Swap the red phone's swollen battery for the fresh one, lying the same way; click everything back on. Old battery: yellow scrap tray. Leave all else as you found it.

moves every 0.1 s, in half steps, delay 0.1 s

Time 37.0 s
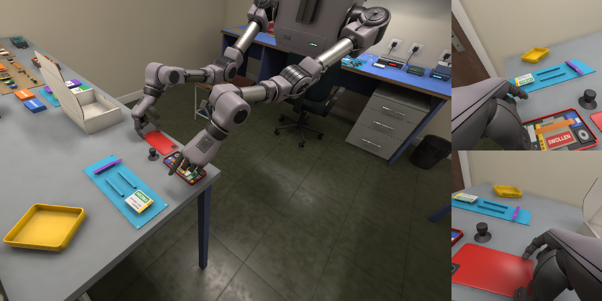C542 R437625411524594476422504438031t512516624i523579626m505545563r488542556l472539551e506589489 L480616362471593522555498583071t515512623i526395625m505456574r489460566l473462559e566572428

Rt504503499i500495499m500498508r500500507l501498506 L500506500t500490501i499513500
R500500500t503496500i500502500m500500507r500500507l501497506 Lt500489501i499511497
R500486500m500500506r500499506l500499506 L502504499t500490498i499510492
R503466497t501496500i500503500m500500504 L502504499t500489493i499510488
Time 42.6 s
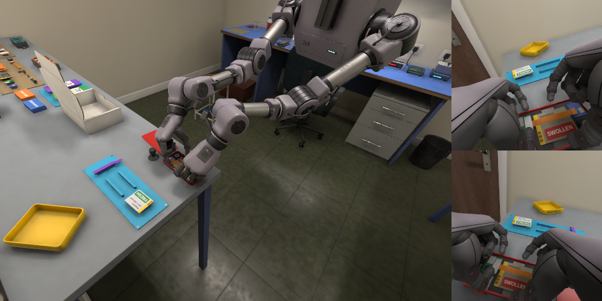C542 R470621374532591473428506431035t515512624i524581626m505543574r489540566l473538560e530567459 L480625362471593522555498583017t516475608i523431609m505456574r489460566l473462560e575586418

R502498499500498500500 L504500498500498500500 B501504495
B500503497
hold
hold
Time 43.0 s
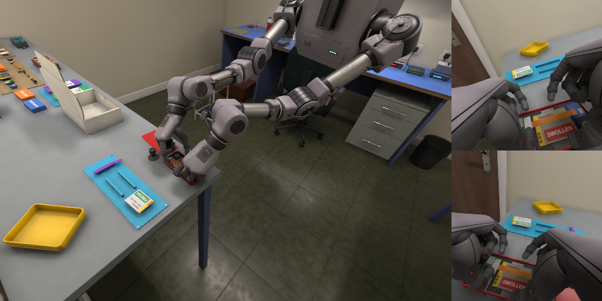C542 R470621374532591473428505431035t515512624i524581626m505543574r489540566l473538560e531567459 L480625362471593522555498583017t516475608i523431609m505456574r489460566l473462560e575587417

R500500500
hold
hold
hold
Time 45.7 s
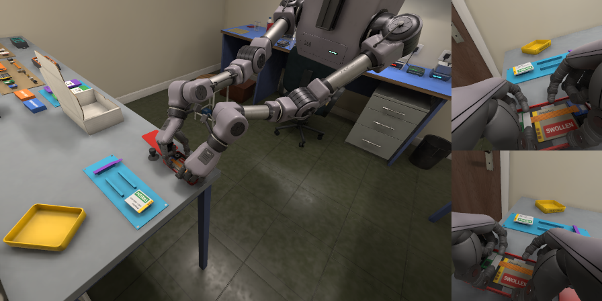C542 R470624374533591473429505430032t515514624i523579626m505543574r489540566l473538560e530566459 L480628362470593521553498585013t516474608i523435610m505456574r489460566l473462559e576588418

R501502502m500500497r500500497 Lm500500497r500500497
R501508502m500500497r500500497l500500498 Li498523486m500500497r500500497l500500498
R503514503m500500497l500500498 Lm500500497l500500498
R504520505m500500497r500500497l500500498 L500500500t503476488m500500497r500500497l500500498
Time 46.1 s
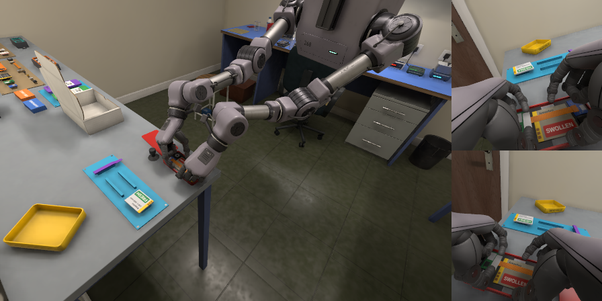C542 R470624374533591473429505430031t515515625i523579626m505543570r489540562l473538557e530566459 L480628362470593521553498585013t515473609i523435610m505456570r489460562l473462556e576588418

R506524508m500500497r500501497l500500498 L500496500m500500497l500500498
R507526508 L500494500
Rm500500497r500501498l500501498 L499490498m500500497r500499497l500499498
L499486498
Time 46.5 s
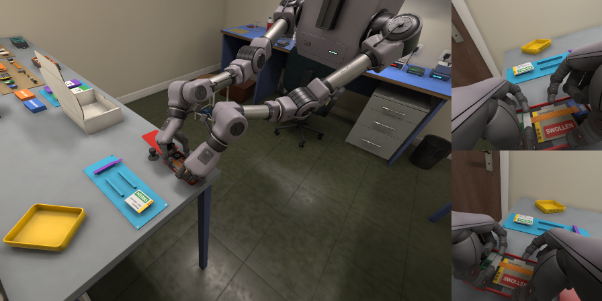C542 R470624374533590473429504430031t515514625i523578626m505543566r488541559l473538554e530566459 L480628362470593521553498585013t515474609i522435611m505456566r489460559l473462554e576588418

Rm500501497r500501498l500501498 L499484498
Lt504475487i498523484m500499498r500499499l500499499
hold
Rm500501499r500501499l500501499
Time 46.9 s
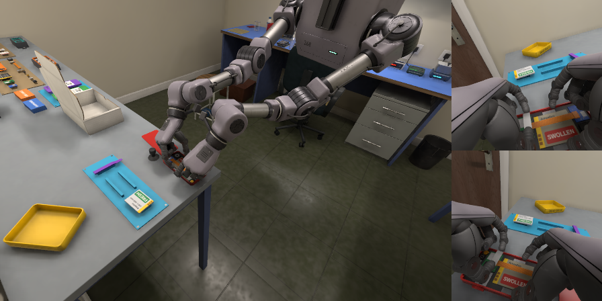C542 R470624374533590473429504430032t515514625i523578625m505544563r488542557l473539552e530566459 L480625361470593520553498585013t514473609i522436611m505456564r488459556l473461552e575587418

Lr500499500l500499499
hold
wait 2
L506504504
hold
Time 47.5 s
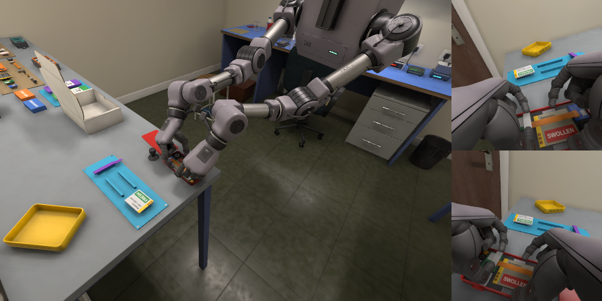C542 R470624374533590472429504430033t515514625i523578625m505545562r488543556l472540551e530566459 L480625362470593521553498585013t514473610i522436611m505455563r488457556l472460551e575587418

hold
hold
L501490487
L497480467
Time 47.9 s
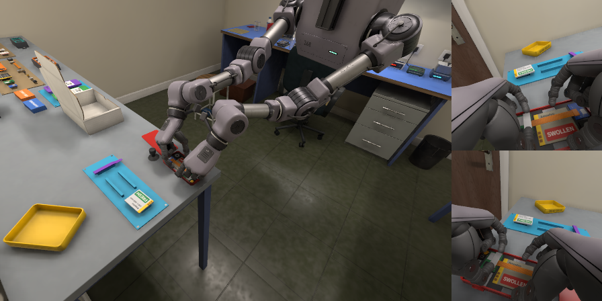C542 R470624374533590472429504430033t515514625i523578625m505545562r488543556l472540551e530566459 L480626362470593521553498585013t514473610i522436611m505455563r488457556l472460551e576588418

L492482445
L491496435
L491514435
L492526445
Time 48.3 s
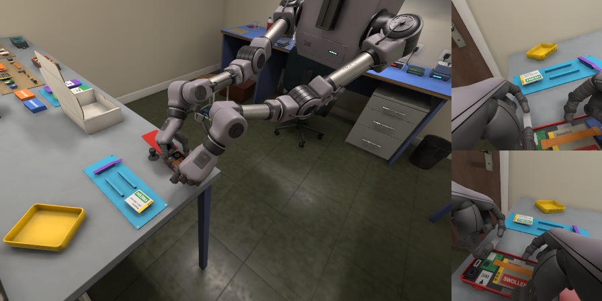C542 R470624374533590472429504430033t515514625i523578625m505545562r488543556l472540551e530566459 L478623352470593521553498585013t514473610i522436611m505455563r488457556l472460551e573581409

L498534468
L503532490
L503524503
hold
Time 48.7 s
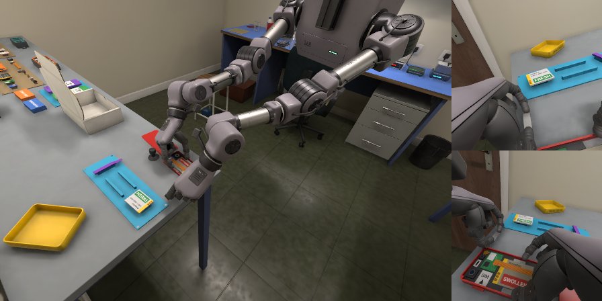C542 R470624374533590472429504430033t515514625i523578625m505545562r488543556l472540551e530566459 L477628343470593521553498585013t514473610i522436611m505455563r488457556l472460551e570573401

L504510505
hold
L503502503500500500500
hold
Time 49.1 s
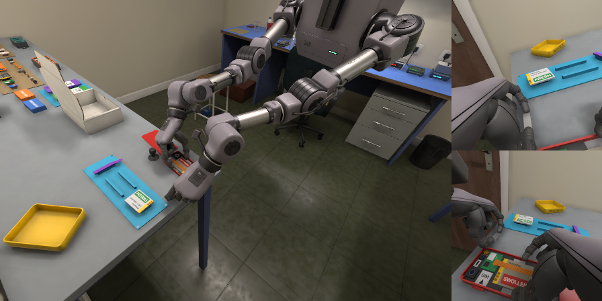C542 R470624374533590472429504430033t515514625i523578625m505545562r488543556l472540551e530566459 L477629343470593521553498585013t514474610i522436611m505455563r488457556l472460551e570572401

hold
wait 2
Lt504483492i499516490
Lt501496498i500504498
Lt500501500i500499500
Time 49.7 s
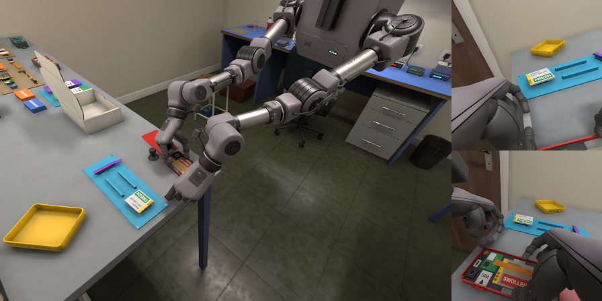C542 R470624374533590472429504430033t515514625i523578625m505545562r488543556l472540551e530566459 L477628343470593521553498585013t514474610i522436611m505455563r488457556l472460551e570572401

hold
Lt500502500i500499500
Li500498500
Lt500505500i501496500
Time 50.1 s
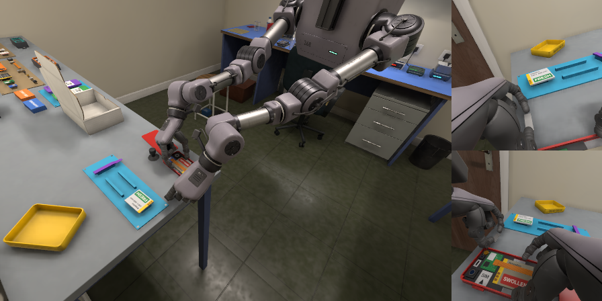C542 R470624374533590472429504430033t515514625i523578625m505545562r488543556l472540551e530566459 L477628343470593521553498585014t515474609i523435611m505455563r488457556l472460551e570572401

Lt500506500
Lt499506500
Lt499505500
L504502505
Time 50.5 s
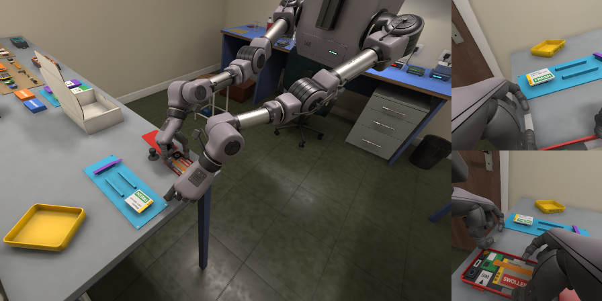C542 R470624374533590473429504430033t515514625i523578625m505545562r488543556l472540551e530566459 L477628343470593521553498585020t515478609i523431611m505455563r488457556l472460551e570572401

L505490507t500503501
L507480517
L510476539497496499500t501498500i500499499m500501504r500501503l500501503
L515484563499494498500t501495499i500500499m500502507r500501505l500501504
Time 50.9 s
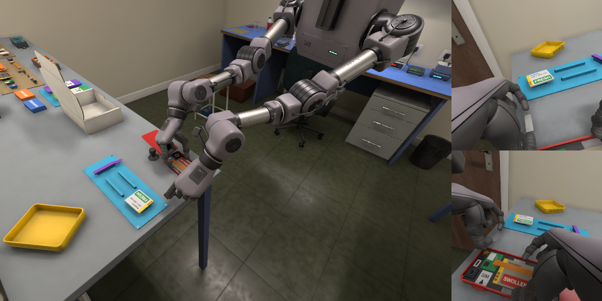C542 R470624374533590472429504430033t515514625i523578625m505545562r488543556l472540551e530566459 L477626344470593521553498585024t514482609i523431611m505455563r488457556l472460551e571575402

L518494575499494498500m500502508r500501505l500501504
L518502570499494498500m500500506r500501505l500501505
L514510559t500498500m500499504r500501505
L509514537500498500500m500499503r500501504l500501504
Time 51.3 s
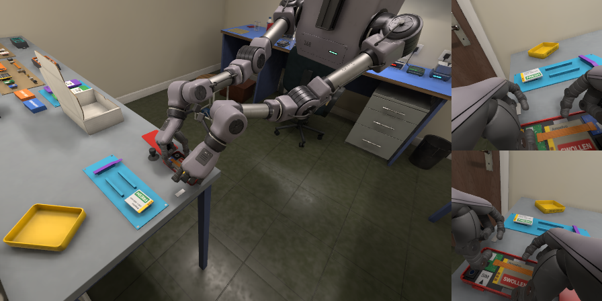C542 R470624374533590473429504430033t515514625i523578625m505545562r488543556l472540551e530566459 L480623358470594518549499587018t515477608i523431610m505457571r488459562l473461556e575586416

L505510517m500500502
hold
hold
hold
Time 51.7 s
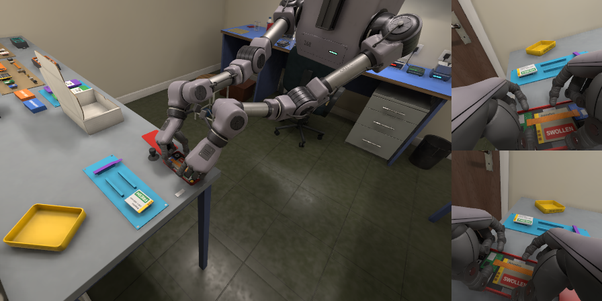C542 R470624374533590472429504430033t515514625i523578625m505545562r488543556l472540551e530566459 L481625363470594518548499588017t515476609i523431610m505457574r489460566l473462560e576588420

hold
Lt500499500i500503500
Lt500496500i499505500
Li499505500
Li499505500
Lt500498500i499505500
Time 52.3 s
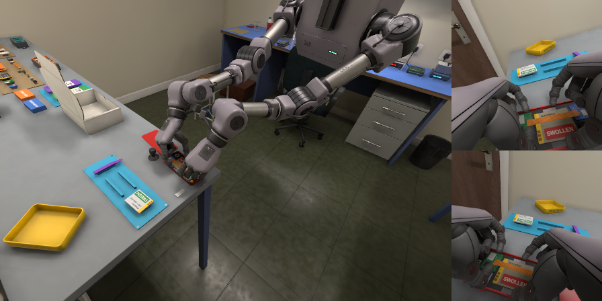C542 R470624374533590472429504430033t515514625i523578625m505545562r488543556l472540551e530566459 L481625362470594518548499588012t515473609i523435610m505457574r489460566l473462560e576588420

Lt500498500
Lt500498500
Lt500497500
Lt500500499i500501499
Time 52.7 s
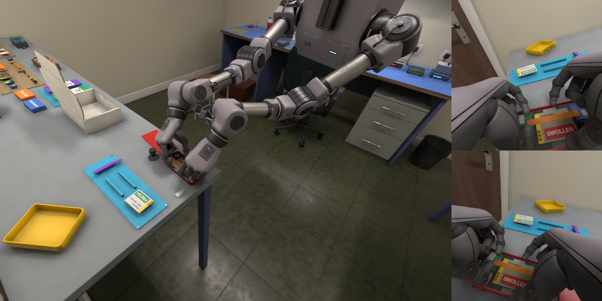C542 R470624374533590472429504430033t515514625i523578625m505545562r488543556l472540551e530566459 L481625362470594518548499588007t515470609i522440610m505457574r489460566l473462560e576588420

Lt501495497i500506496m500500499r500500499l500500499
L503504503t500499500i500500499m500500501r500500501l500501500
L503514503502502499500t500497499i500502499m500500499r500501500l500500499
L503522503t499500501i500497502m500500501r500500501l500500501
L503518501500502500500t500500501
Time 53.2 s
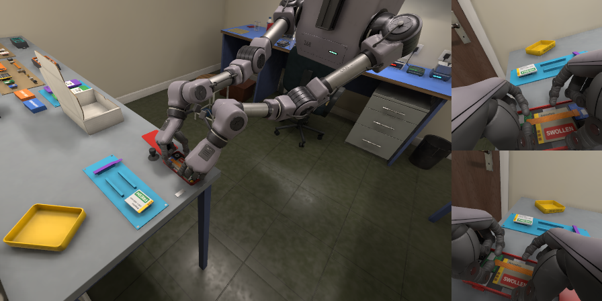C542 R470624374533590472429504430033t515514625i523578625m505545562r488543556l472540551e530566459 L481626362470594518549498587003t516467608i522442608m505457574r489460566l473463559e576588420

L502514504500502500500
hold
L503506503
hold
hold
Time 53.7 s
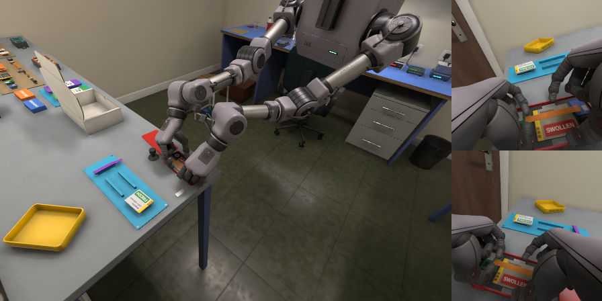C542 R470624374533590472429504430033t515514625i523578625m505545562r488543556l472540551e530566459 L481628362470594519550498587004t516467608i522440609m505457575r489460566l473462560e576588419

Lt500498500i500502500
Lt500495500i500505500
hold
Li500500501
Lt500500499i500502499l500500499
Lt501490495i499511493m500500498r500500498l500500498
Lt503481489i499519486m500500497r500500497l500500497
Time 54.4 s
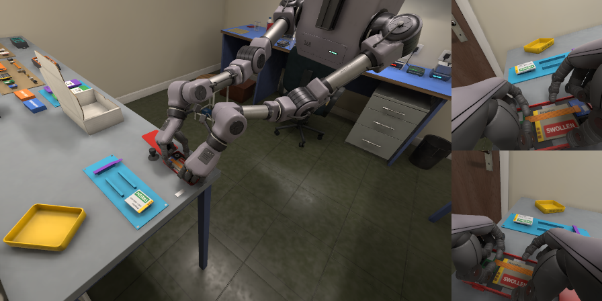C542 R470624374533590472429504430033t515514625i523578625m505545562r488543556l472540551e530566459 L481628362470594519550498587000t516464608i522443610m505457574r489460566l473462560e576588419

Lt504476485i498523482m500500497
Lm500500497r500500497l500500497
Li498524482m500500497r500500497
Lt504476485m500500497l500500498
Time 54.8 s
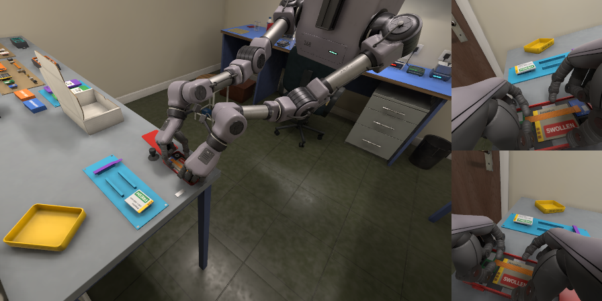C542 R470624374533590472429504430033t515514625i523578625m505545562r488543556l472540551e530566459 L481628362470594519550499587000t516464608i522443610m505456571r489460563l473462556e576588419

L503502503i498524481m500500497r500500497l500500498
L503498503
L501496502i498523481m500500497r500499497l500499498
L501492502t503480488i498520485m500500497r500499497l500499498
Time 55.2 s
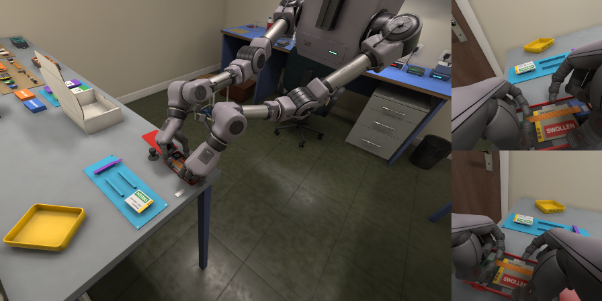C542 R470624374533590472429504430033t515514625i523578625m505545562r488543556l472540551e530566459 L481628362470594519550498587000t516464608i522443611m505456567r489460559l473462554e576588419

L500490500t503479487i498521484m500500497l500499498
L500488500t504477485i498523482m500499497r500499498l500499498
Lt504476483i498524480
Lt506476483r500498499l500499499
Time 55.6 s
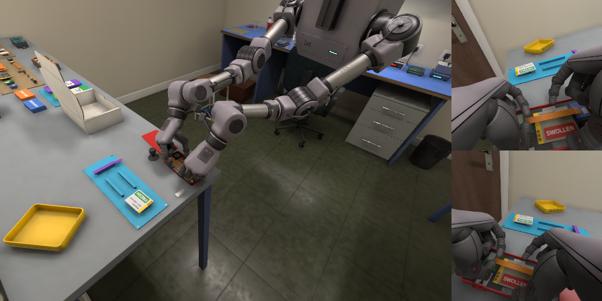C542 R470624374533590473429504430032t515514625i523578625m505545562r488543556l472540551e530566459 L480626362470594519550499587000t514464609i522444611m505456563r488458556l472461551e575587419

Lt506478485i498521482m500499499l500499499
Lt506483489i499518486m500499498r500499499
Lt505487493i499514490r500499499l500499499
Lt505489494i499512492m500500499
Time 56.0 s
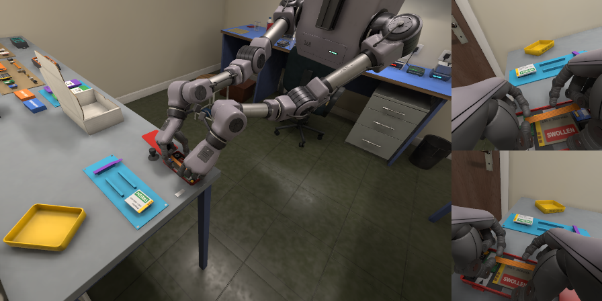C542 R470624374533590473429504430033t515514625i523578625m505545562r488543556l472540551e530566459 L480626362470594519550498587000t514464609i522444611m505455562r488457555l472460550e575587419

Rt503536490i497466489 L513496495t504491495i499510493m500500501
Rt502531493i497470492 L527486482t504492496i500509494r500501501
Rt502528494i498473493 L547480466t503493496i499508494l500500501
R507524508t502526494i498475494 L560480456t503493496i499507495
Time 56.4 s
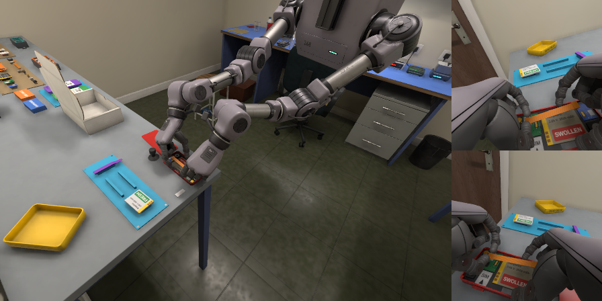C542 R470624374533590473429504430033t515514625i523578625m505545562r488543556l472540551e530566459 L484624359470594519550498587000t514464609i522444611m505454562r488457555l472459550e577588418

R507520506t501525495i498477495 L573474461t503494496
R507514506t501524495 L582468477500502500500i500506496
R504508505t501523496i498478495 L584464498t504493497i500507496
R503502503i498478495 L585460513499502503500t504491496i500508495
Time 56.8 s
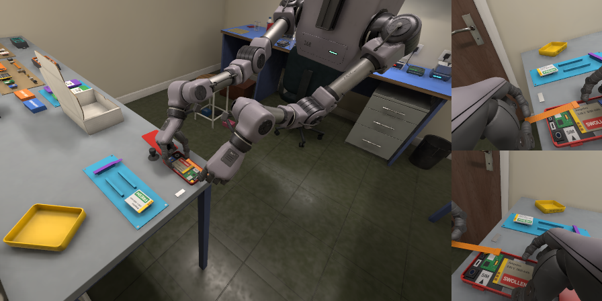C542 R470624374533590473429504430033t515514624i523579626m505545562r488543556l472540551e530566459 L499617352470594519550499587001t514465608i522444610m505454562r488457556l472459551e584595415

R503502501t501522496 L577462518
Rt502521496i498479495 L570464517t502489495i499510494
R500502500i498479496 L555470512501502502500t502488494i499511493
L539480510
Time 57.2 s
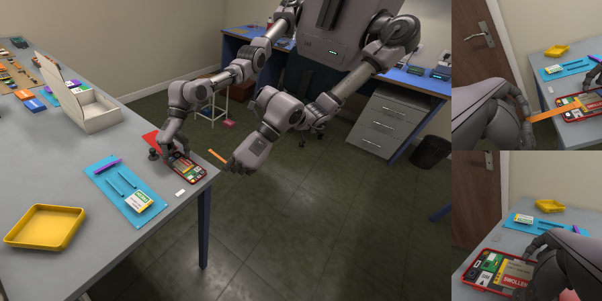C542 R470624374533591473429505430033t514514624i523579626m505545562r488543556l472540551e530566459 L515609355468593518551501586001t516465609i522444610m505454562r488457556l472459551e592602419

L524490505t503488494
L508496503t502492496i499507496
Lt502494497i500505497
hold
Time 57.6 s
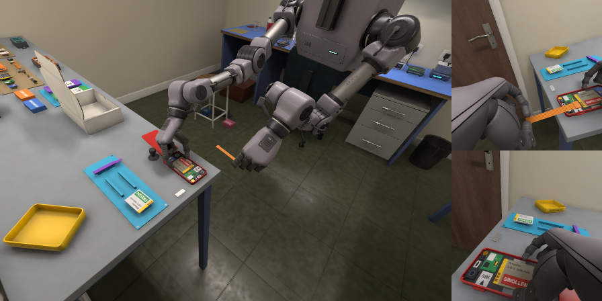C542 R470624374533591473429505430033t514514624i523579626m505545562r488543556l472540551e530566459 L519607356468593519551501586001t516465609i522444610m505454562r488457556l472459551e595604419

L500500500
hold
L499500498
L497498497
hold
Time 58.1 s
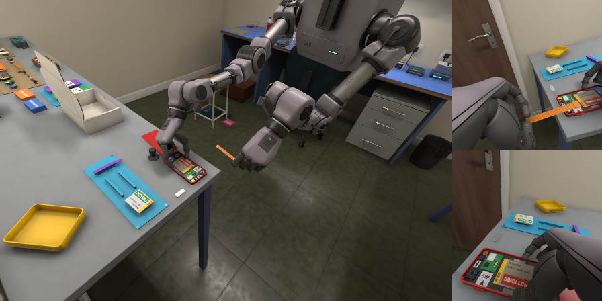C542 R470624374533591473429505430033t514514624i523579626m505545562r488543556l472540551e530566459 L519607356468593519551500586001t516465608i522444610m505454562r488457556l472459551e595604419

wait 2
Rt502519497i498481496m500500501
Rt502512499i499488498m500499504r500499504l500499503
Rt502503500i500497500m500500507r500497507l500499505
Rt501498500i500502500m500499509r500497507l500500506
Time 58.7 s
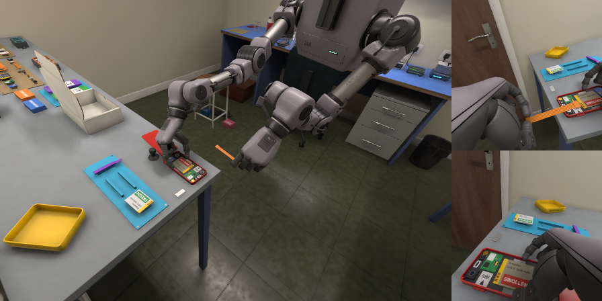C542 R470624374533591473429505430032t514514624i523579626m505545564r488542556l472540551e530566459 L518607356468593519551500586001t516465608i522444610m505454562r488457556l472459551e595604419

Rm500500506r500499507l500499505
Rt501498500i500502500m500499505l500499504
Rt501497500i500502500
Ri500502500
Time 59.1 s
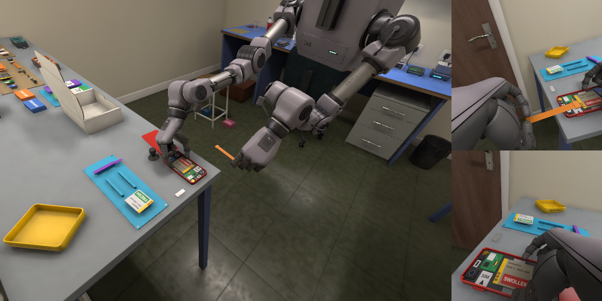C542 R470624374533591473429505430033t515514624i523579626m505544572r489540565l473538558e530566459 L518607356468593519551500586001t516465608i522444610m505454562r488457556l472459551e595604419

R502498499
R505490496500504500500i500503500
R510484494502508499500t499500500i500502500
R512488493502510499500t499501500i500499500
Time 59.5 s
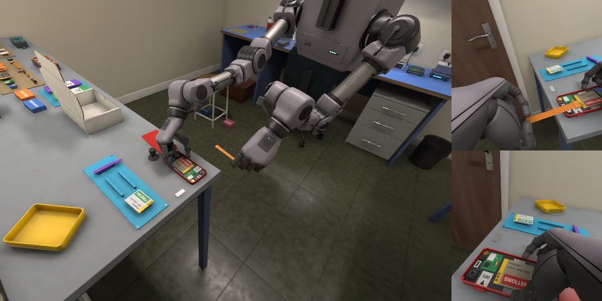C542 R471623374532591473428505430036t516511624i524581626m505543574r489540566l473538559e531567459 L518607356468593519551500586001t516465608i522444610m505454562r488457556l472459551e595604419

R510496494502508499500
Rt500501500
hold
hold
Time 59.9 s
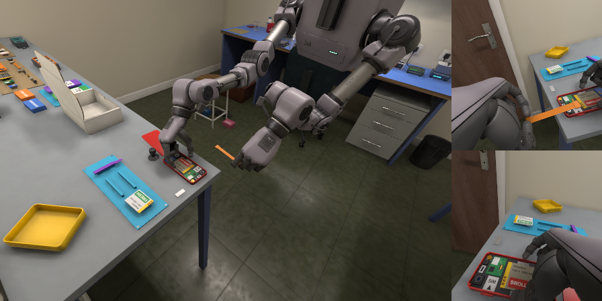C542 R473622373532591472425506434035t515512624i524580626m505543574r489540566l473538559e534569458 L519607356468593519551500586001t516465608i522444610m505454562r488457556l472459551e595604419

Rt500502500i500497500
Rt500505500i499495500
Rt500509500
Rt500504500i499495500
Rt500503500i499495500
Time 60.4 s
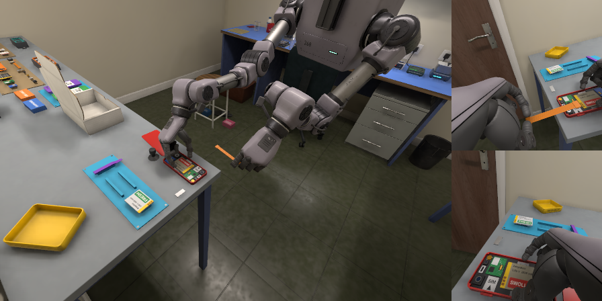C542 R473622373532591472425506434028t515517624i523576626m505543574r489540566l473538559e534569458 L518607356468593519551500586001t516465608i522444610m505454562r488457556l472459551e595604419

Rt500503500
Ri500497500
Rt500504500i499495499
Rt500499500i500499500
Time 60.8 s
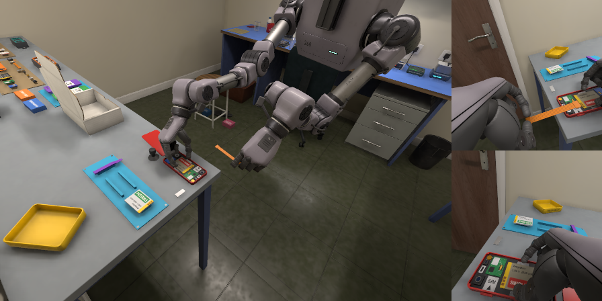C542 R473622373532591472425506434022t515521624i523571626m505543574r489540566l473538559e534569458 L518607356468593519551500586001t516465608i522444610m505454562r488457556l472459551e595604419

Rt500501500
R500504500
R500510500500498500500t500501500
R500514500500496500500
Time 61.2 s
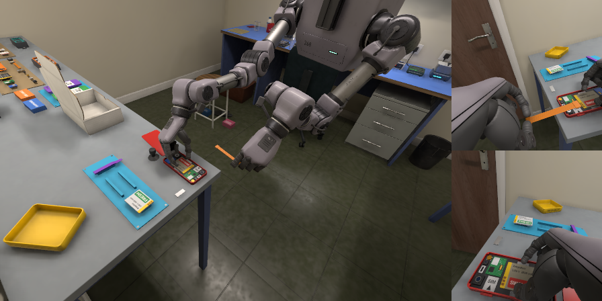C542 R473622373532591472425506434020t515522624i523570626m505543574r489540566l473538559e534569458 L518607356468593519551500586001t516465608i522444610m505454562r488457556l472459551e595604419

R500514500
R500510500500498500500
hold
R500502500
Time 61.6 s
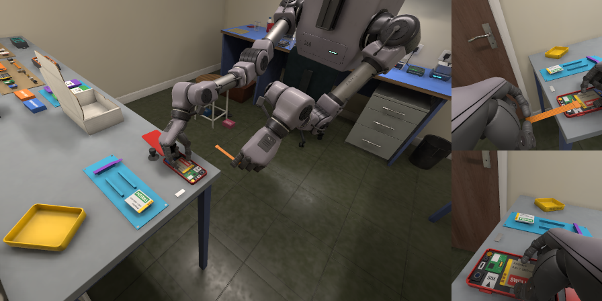C542 R473625373532591473426506433020t515522624i523570626m505543574r489540566l473538559e533567458 L518607356468593519551500586001t516465608i522444610m505454562r488457556l472459551e595604419

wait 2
Rt500502500i500497500
Rt500505500i499495500
Ri499495500
Rt500504500i499494500
Rt500508498i499491497r500500499
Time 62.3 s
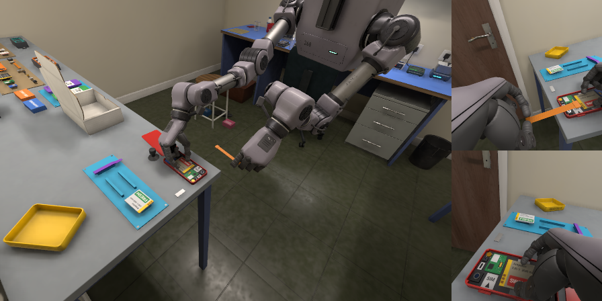C542 R473625373532591473426506433017t515524625i522568626m505543574r489540566l473538559e533567458 L518607356468593519551500586001t516465608i522444610m505454562r488457556l472459551e595604419

Rt501519495i498481493m500500497r500500497l500500498
Rt503529490i498472488
Rt503526492i498474490m500500497r500500497l500500497
Rt503529490i498472488m500500497r500500497 L500500500
Rm500500497l500500498
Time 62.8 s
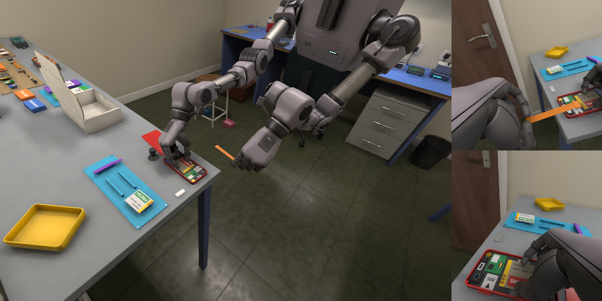C542 R473625372532591473426506433016t515524625i522567626m505543571r489540563l473538557e533567458 L518607356468593519551500586001t516465608i522444610m505454562r488457556l472459551e595604419

R503502501498500501500m500500497r500500497l500500498
R503504503493500505500m500500497r500501497l500500498
R503504503490500508500
R504508505489500509500m500500497r500501497l500501498
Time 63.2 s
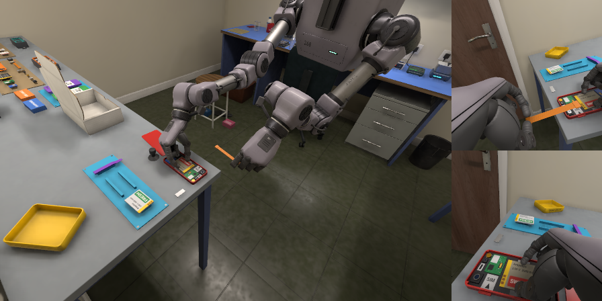C542 R473624373530591470426503433016t514524625i522568626m505544567r488541559l473538555e534570459 L518607355468593519551500586001t516465608i522444610m505454562r488457556l472459551e595604419

R504508505489498509500
R504508505489498509500
R506504504490500508500m500501498r500501499l500501498
R506500504
